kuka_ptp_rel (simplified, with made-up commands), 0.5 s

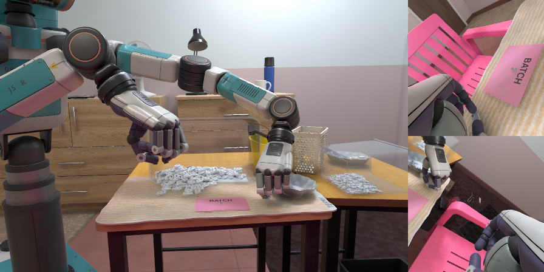R joints 65 14 -48 97 35 -85 23, 621 45 148, 0 0 -100, 85 53 0, 0, tips 17 38 104, 19 58 104, 7 37 87, -9 32 78, -18 33 70. L joints 89 40 -101 41 138 -63 -91, 672 320 17, 0 1 -100, -28 96 1, 0, tips 18 -34 104, 18 -61 104, 7 -33 78, -8 -30 71, -17 -31 63. Torso joints 187. Camera 1015 -254 285, -68 71 -17, 73 69 -2

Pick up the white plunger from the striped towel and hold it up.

R: GRIP(0.2)
L: PTP_REL {A1 1.10, A2 0.78, A3 0.11, A4 1.45, A5 -0.76, A6 -0.31, A7 1.27}
L: SET_middle({middle_x 0.0, middle_y 0.0, middle_z -2.3})
